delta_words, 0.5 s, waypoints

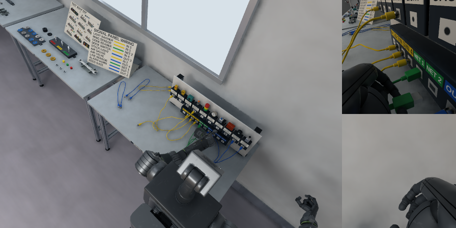R 762 1002 327, -21 26 94, 98 0 22, 14, tips 14 21 90, 15 58 92, 5 36 63, -8 34 55, -18 33 50. L 389 1339 860, 35 84 41, 75 1 -66, 5, tips 14 -26 90, 15 -49 92, 5 -38 52, -8 -36 47, -18 -35 43. Base. Camera 1390, 10 79 60, 99 -13 0

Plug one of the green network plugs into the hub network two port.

R right 0 tipaway 0t500499500m500500500r500500500l500500500 L right 1 down 1 away 1 close 5t501495498i501506497m500500501r500501500l500500500 B500500500
